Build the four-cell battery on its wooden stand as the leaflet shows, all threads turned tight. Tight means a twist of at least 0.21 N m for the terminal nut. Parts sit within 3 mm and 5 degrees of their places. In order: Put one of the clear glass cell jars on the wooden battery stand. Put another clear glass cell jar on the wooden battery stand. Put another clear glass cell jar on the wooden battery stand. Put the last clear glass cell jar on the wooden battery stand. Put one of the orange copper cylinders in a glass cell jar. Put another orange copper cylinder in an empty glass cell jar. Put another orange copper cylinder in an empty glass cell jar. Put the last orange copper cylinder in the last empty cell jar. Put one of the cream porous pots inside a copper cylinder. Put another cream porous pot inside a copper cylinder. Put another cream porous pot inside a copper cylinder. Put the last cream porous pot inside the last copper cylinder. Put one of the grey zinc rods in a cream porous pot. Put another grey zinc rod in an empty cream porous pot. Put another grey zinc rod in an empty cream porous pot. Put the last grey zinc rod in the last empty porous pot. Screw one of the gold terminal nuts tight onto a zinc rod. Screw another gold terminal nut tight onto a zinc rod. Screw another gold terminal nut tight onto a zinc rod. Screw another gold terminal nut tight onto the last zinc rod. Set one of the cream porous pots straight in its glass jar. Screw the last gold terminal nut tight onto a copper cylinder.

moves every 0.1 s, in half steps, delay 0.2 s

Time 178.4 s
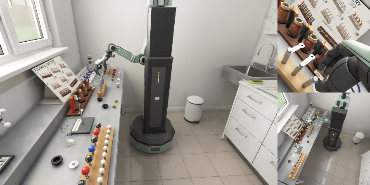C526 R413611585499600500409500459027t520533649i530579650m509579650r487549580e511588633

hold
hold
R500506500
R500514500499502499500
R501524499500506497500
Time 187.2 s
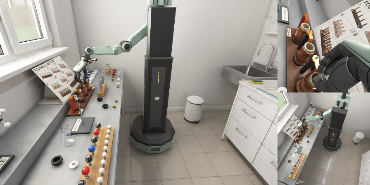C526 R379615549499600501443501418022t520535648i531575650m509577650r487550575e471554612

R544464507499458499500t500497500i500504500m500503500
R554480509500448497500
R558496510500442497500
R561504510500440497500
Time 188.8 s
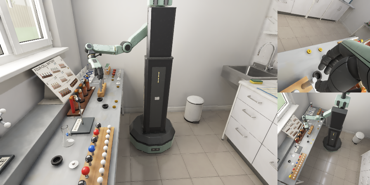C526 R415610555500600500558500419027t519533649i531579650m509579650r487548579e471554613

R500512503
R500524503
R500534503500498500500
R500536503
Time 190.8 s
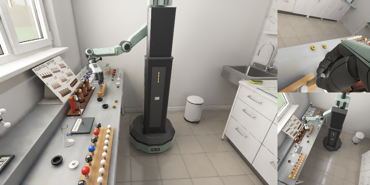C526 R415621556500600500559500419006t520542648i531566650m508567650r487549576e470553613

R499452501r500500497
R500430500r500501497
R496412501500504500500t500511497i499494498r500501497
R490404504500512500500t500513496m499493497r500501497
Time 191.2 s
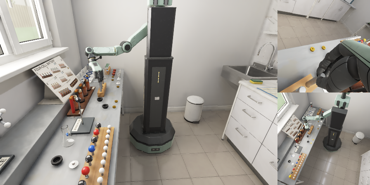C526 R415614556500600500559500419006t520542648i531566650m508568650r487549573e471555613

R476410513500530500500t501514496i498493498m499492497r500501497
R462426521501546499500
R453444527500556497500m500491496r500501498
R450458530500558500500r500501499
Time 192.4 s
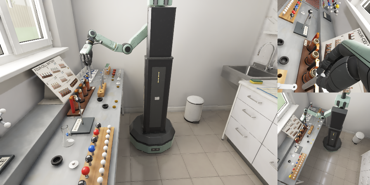C526 R389584570501600500457500410005t520542648i531565650m508567650r487551567e472561624

R459510524501550501500
R465516518501542501500
R476516513501530501500
R484510507501518501500
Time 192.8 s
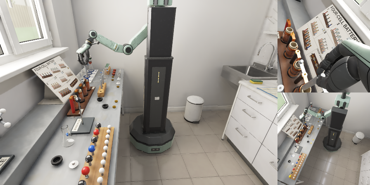C526 R379586576501600499425500434005t520543648i531565650m508567650r487551567e474562624

R494506503501508501500
hold
hold
Rt499513496
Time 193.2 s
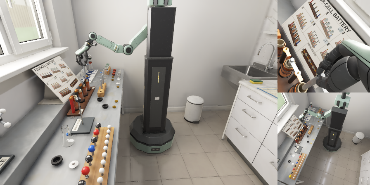C526 R376588577501600500417500444005t520543648i531565650m508567650r487551567e474562624

hold
R503500500501498501500
R503504500500494503500
R503506500499486501500
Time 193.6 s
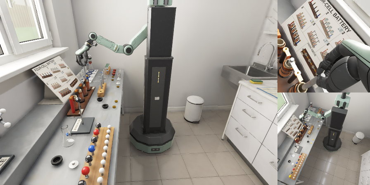C526 R376588577500600500417500444005t520542648i531565650m508567650r487551567e474563624

R504508501499482501500
R504512501499484501500
R503520503499486501500
R501534501
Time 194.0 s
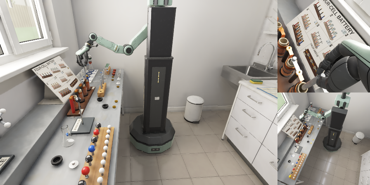C526 R377590577499600499424498435005t520542648i531565650m508567650r487551567e474563625

R503548500
R501562499
R500568500
R501562501
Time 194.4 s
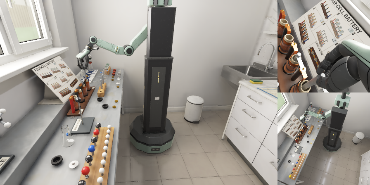C526 R377599577498600499427498432005t520542648i531565650m508567650r487551567e476566626

R501546501
R500530500
R503524500
R503518500
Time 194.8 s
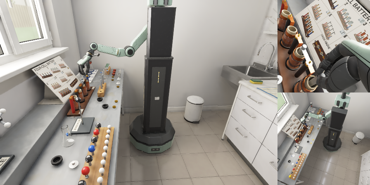C526 R377612577499600499427498432005t520542648i531565650m508567650r487551567e478567627

R501514499
R500506500
hold
hold
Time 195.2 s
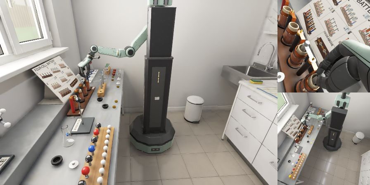C526 R377616577498600499427498432005t520542648i531565650m508567650r487551567e479568627

hold
R500500500t499510497i499495498m500493497
Rt500503499i500498499m500498499
Rt500499500i500501500m500501500
hold
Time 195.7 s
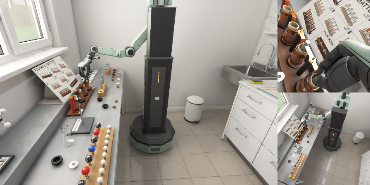C526 R377616577498600499427498432005t520542648i531565650m508567650r487551567e479568627

Rt500499500i499501500m500501500
Ri500501500m500501500
Rt500497500i500503500m500503500
Rt500494500i500510500m500508499r500499503
Ri500509500r500497507
R504490499500498500500t500498500i500505500m500504500r500497508
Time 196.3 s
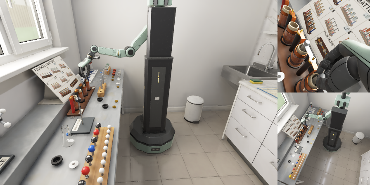C526 R377616577498600499427498432013t520538649i531569650m508571650r487551567e479568627

R510478499501490501500t500501500r500499507
R520464497501478501500t500502500m500499500r500500505
R530460496500468500500t500499500i500502500m500502500
R540470492500456500500t500497500i500503500r500500502
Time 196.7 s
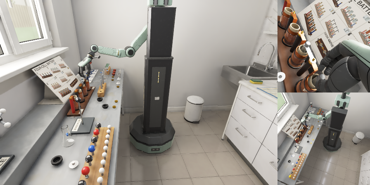C526 R378613577498600499431498428022t520535649i531576650m508577650r487548577e479568627

R545486489501446499500
R548500489501444499500t500499500
R548506492501444499500
R551510492503442497500
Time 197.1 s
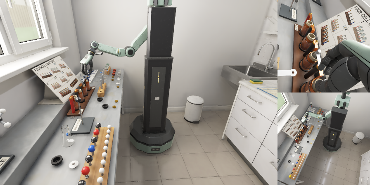C526 R387608575497600499460498409027t519533649i531579650m508579650r487548580e478567628

R550510490500442497500
R550510490500442497500
R550512490500442497500
R551512489503442497500
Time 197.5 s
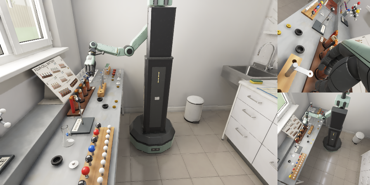C526 R398610573498600499502499400026t519533649i531579650m508579650r487548580e475565627

R548512489501446499500
R542512492500452497500
R535510493500460497500
R523506494501474499500
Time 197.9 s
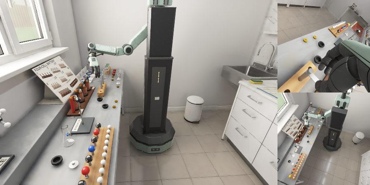C526 R409613571499600499543500410026t519533649i531579650m508579650r487548580e473561623

R514506497501484499500
hold
hold
hold
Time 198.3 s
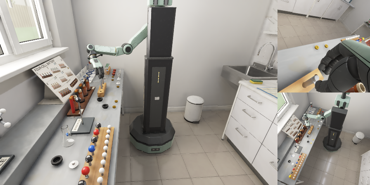C526 R414614570499600500559500419026t519533649i531579650m508579650r487548580e472560621

R500494500
R500480500e500482500
R500466500e500464500
R500460500e500458500
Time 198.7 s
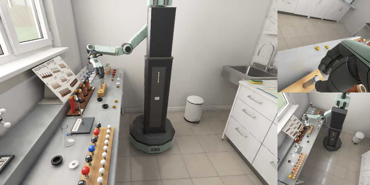C526 R414612570500600500559500419026t519533649i531579650m508579650r487548580e472558621

R503468500e500464500
R500482500e500478500
R500496500
hold
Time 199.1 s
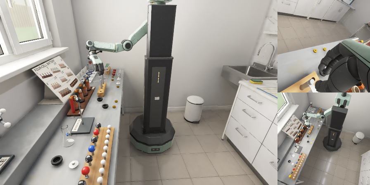C526 R414606570500600500558500419026t519533649i531579650m508579650r487548580e472551621

hold
hold
R500508500
R500516500
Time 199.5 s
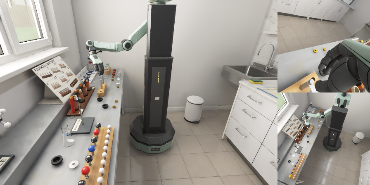C526 R414606570500600500558500419026t519533649i531579650m508579650r487548580e472551621

R500520500
R500520500
hold
R501502501
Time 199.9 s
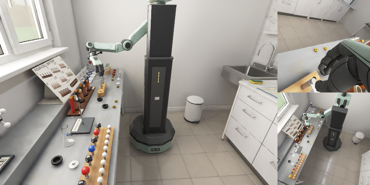C526 R413610570500600500558500419026t519533649i531579650m508579650r487548580e472551621

hold
hold
R500506500
R500514500
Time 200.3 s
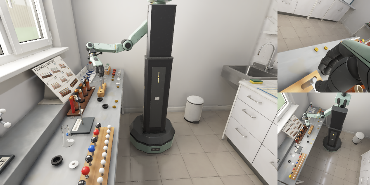C526 R414610570500600500558500419026t519533649i531579650m508579650r487548580e472551621

R500524503
R500534503
R501536504
R500532503500498500500t500502500i500498500m500498500
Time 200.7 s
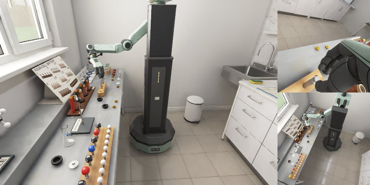C526 R414616570500600500558500419026t519533649i531579650m508579650r487548580e472551621

R500524500t500505500i500495500m500494500
R501514499500500500500t500505500i500495500
R501508499t500504500i500495500m500494500
R500502500t500504500i500495500m500494500
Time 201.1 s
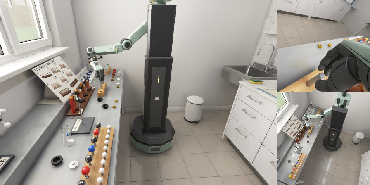C526 R414621571500600500559500419018t520537649i531575650m508574650r487548580e471549621

Rt500504500i500495500m500494500
Rt500504500i500494500m500494500
Rt500499500i500494500m500499499
Rt500499500i500494500
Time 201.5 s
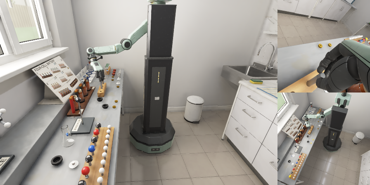C526 R414621570500600500559500419008t520541649i531569650m508568651r487548580e471549621

Rt500506498i499499499m500496498
Rt501513497i499498498m500494498r500500497
Rt501514496i499497498m500493498r500500496
hold
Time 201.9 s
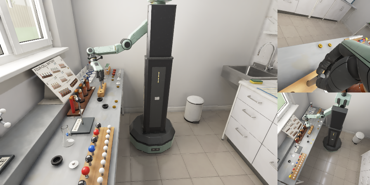C526 R414621571500600500559500419007t520541649i531567650m508567650r487548579e471549621

R500498500i499495498r500500497
R500488500r500500497
R500474500m499492497r500500497
R500448500t501513496i498494498m499492496r500501497
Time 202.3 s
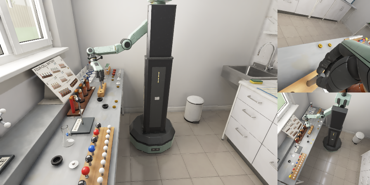C526 R414621570500600500559500419006t520542649i531567650m509567651r487548574e471549621

R501426501t501514496r500501497
R501412501500510500500t501515495i498493498m499491496r500501497
R503410503501522499500t501516495r500501497
R506426503501534499500
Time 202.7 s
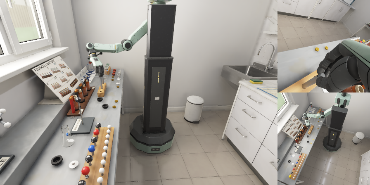C526 R413606570500600500556500417005t520542649i530567650m508567650r487549570e473552622

R506444503500546500500i499493497m500492496r500501498
R507460504499552499500
R507468504499550499500
R507478501500540500500
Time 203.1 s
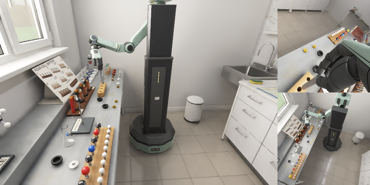C526 R415593571500600500527500404005t520542649i531566650m508566650r487551567e480560625

R504486501500526500500
R503492500500514500500
hold
R500498500
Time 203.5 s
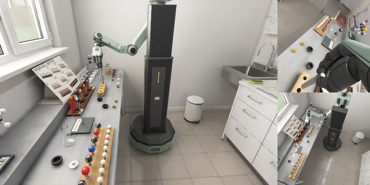C526 R416589572500600500505500400005t520542649i531566650m508566650r487551567e485564627

hold
hold
B497500500
Rt499515495r500501500 B490500500
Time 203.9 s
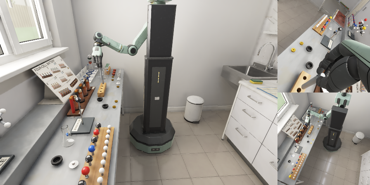C526 R416589572500600500505500400005t520542649i531566650m508566650r487551567e485564627

B480500500
B469500499
B460500498
B453500498
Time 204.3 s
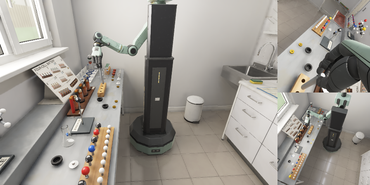C526 R416589564500600499505499400005t520542649i531566650m508567650r487552567e485564619

B448500498
B444500498
B443500498
B443500498
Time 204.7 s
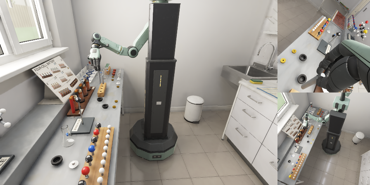C526 R417589542500600500504500400005t520542649i531566650m508567650r487552567e487564597

B446500498
B451500499
B458500499
B466500499
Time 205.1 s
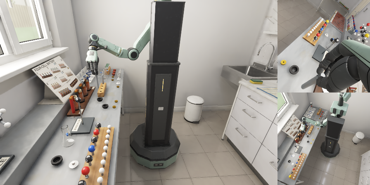C526 R419589518500600500504500400005t520542649i531566650m508567650r487552567e488564573

B476500499
B486500499
hold
hold
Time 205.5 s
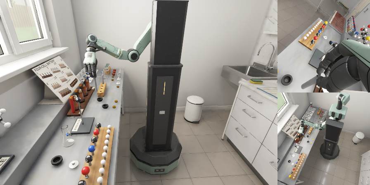C526 R419589507500600500503500400005t520542649i531566650m508567650r487552567e489564562

hold
hold
hold
R492498494500506500500
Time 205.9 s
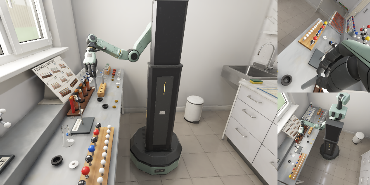C526 R419589508500600500503500400005t520542649i531566650m508567650r487552567e489564562

R480496491500516500500
R462494484500528500500
R445494476500540500500
R429496466500552500500
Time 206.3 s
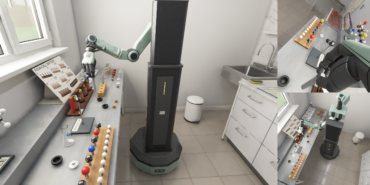C526 R414589506500600500491500400005t520542649i531566650m508567650r487552567e488563561

R419494462500560503500
R417492462500562503500
R418492463500562503500
R427496466500556503500
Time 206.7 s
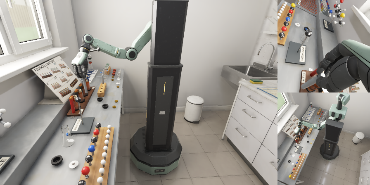C526 R398588498501600500451501413005t520542649i531566650m508567650r487552567e484558556

R438498469500548503500
R456500479500534503500
R473500487499520504500
R487498496499510504500
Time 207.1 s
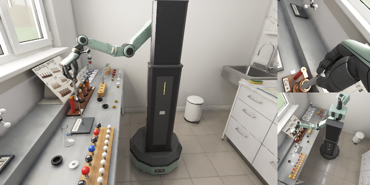C526 R384588491502600500424502435005t520542649i531566650m508567650r487552567e479551549

hold
hold
R503500500501500501500
hold
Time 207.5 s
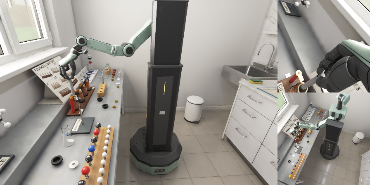C526 R382588491500600500421500439005t520542649i531566650m508567650r487552567e479550548

hold
R500496500
hold
hold
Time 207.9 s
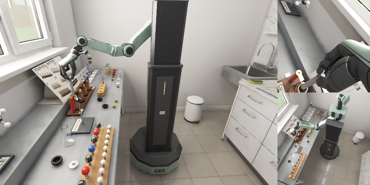C526 R382588491500600500421500439005t520542649i531566650m508567650r487552567e479550548

R501500501500498500500
R500500503501494501500
R501500504501492501500
R501500504500492503500
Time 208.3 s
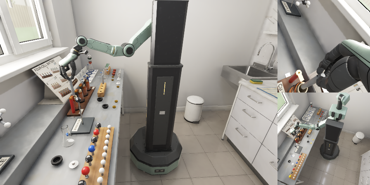C526 R382589491499600501422500437005t520542649i531566650m508567650r487552567e479550548

hold
R501500501500498500500
hold
hold
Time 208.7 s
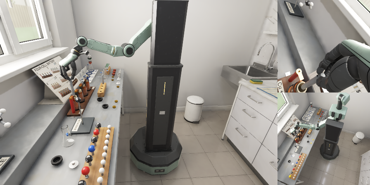C526 R382589491498600501425499434005t520542649i531566650m508567650r487552567e479551549

hold
hold
hold
R501496501
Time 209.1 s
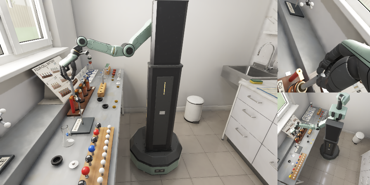C526 R382589491499600501425499434005t520542649i531566650m508567650r487552567e479551549

hold
hold
hold
R500506500500498503500
R501514499
